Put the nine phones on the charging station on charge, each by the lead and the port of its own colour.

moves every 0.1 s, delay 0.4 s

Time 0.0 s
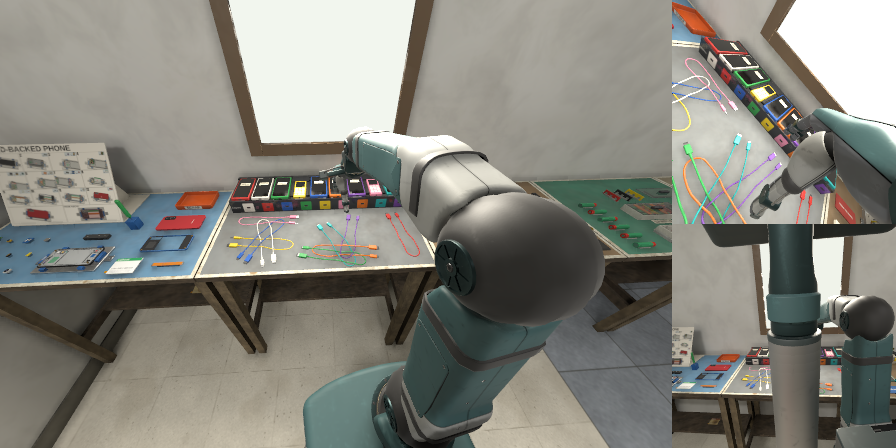C542 R507601394501600500478500598096t515488623i521606624m504606625e535534281 E487543

hold
Rm500498500
Ri498500500m500481499
Ri496500500m500456485
Ri495500500m501445462
Rm502459456
Ri498500500
Rm501496487
Rm501498493
Rm500500495
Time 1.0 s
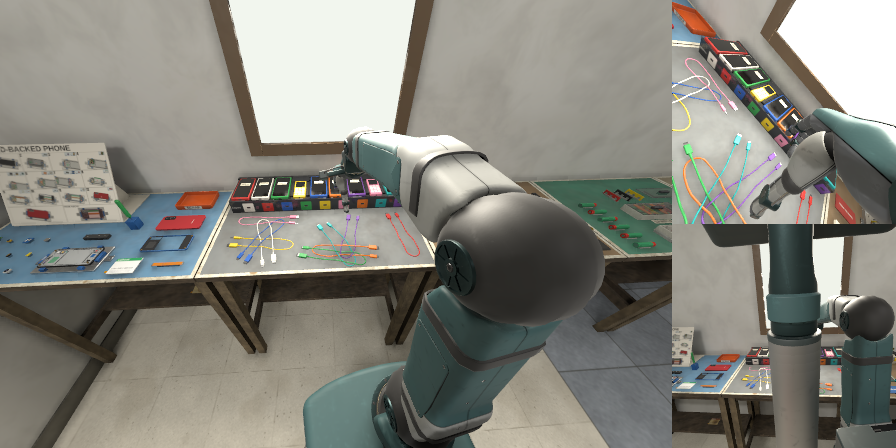C542 R507601394501600500478500598074t515488623i516605624m505548591e535534281 E487543

R500499500
R500495500e500495500
R500489500e500489500
R500484500e500483500
R500480500e500480500
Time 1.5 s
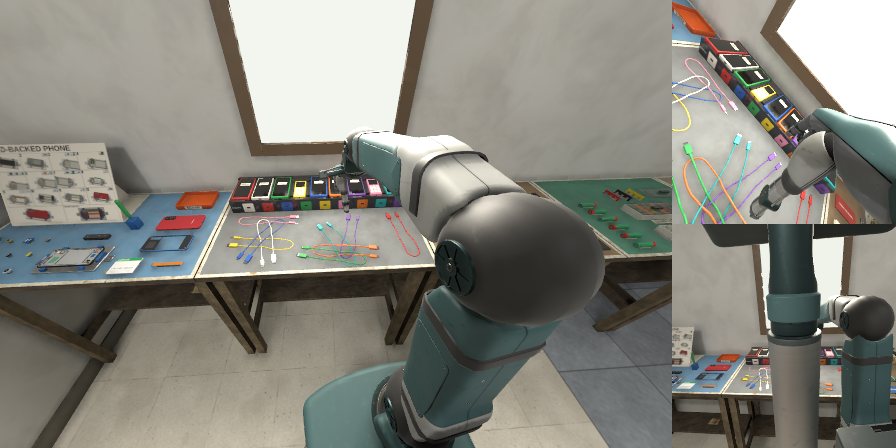C542 R507601394501600500478500598072t515488623i516605624m506544575e535534281 E487543

R500476500e500478500
R500472500e500478499
R500475500e500478499
R500478500e500478500
R500479500e500478500
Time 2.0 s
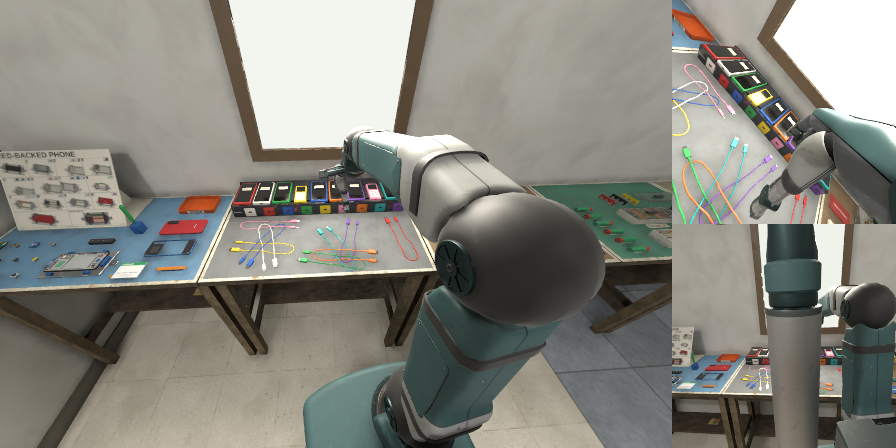C542 R507600394501600500478500598072t515488623i516605624m506544574e535534281 E487543

R500478500e500478500
R500478500e500478500
R500477500e500478500
R500479500e500478500
R500478500e500478500
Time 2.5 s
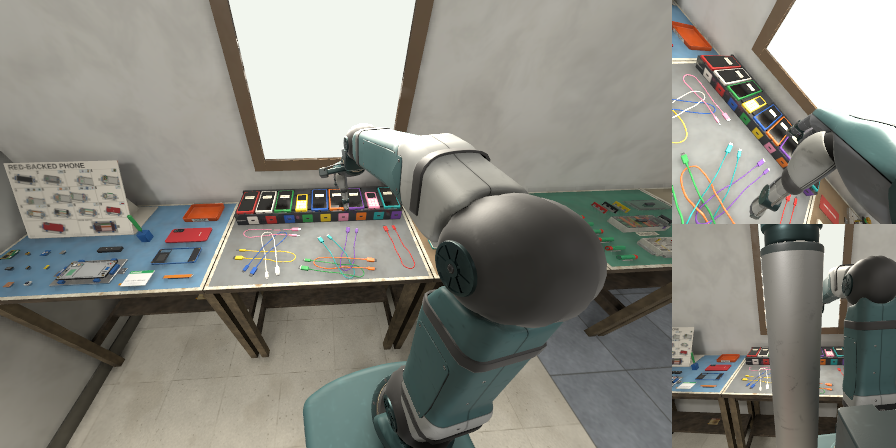C542 R507599394501600500478500598072t515488623i516605624m506544574e535535281 E487543

R500480500e500478500
R500479500e500478500
R500478500e500478500
R501478500e500478500
R501477500e500478500
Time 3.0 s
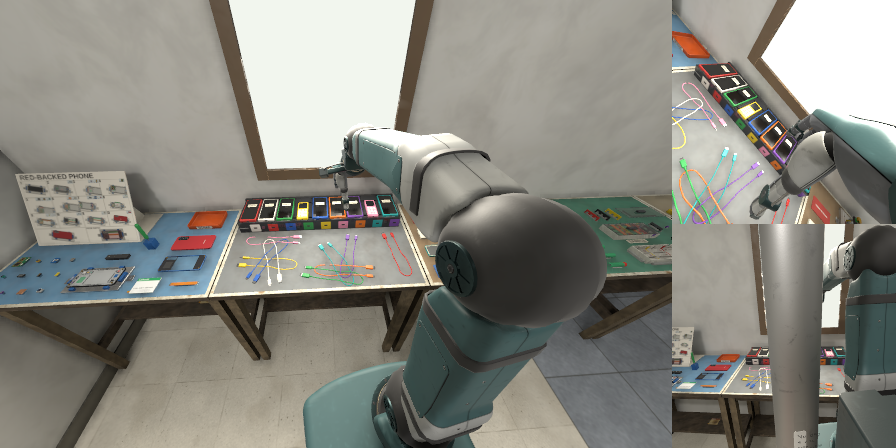C542 R507599394501600500478500598072t515488623i516605624m506544574e535534281 E487543

R500479500e500478500
R500478500e500478500
R500479500e500478500
R500477500e500478500
R500479500e500478500
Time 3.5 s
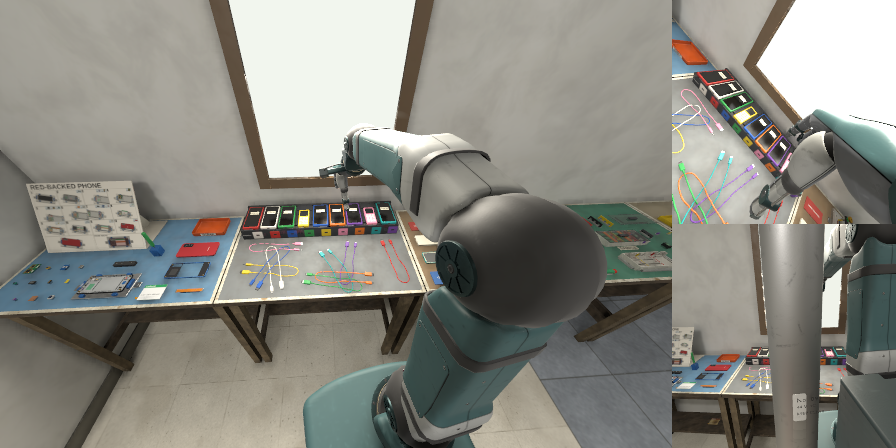C542 R507599394501600500478500598072t515488623i516605624m506544574e535534281 E487543

R500482500e500478501
R500487500e500481501
R500492500e500488501
hold
hold
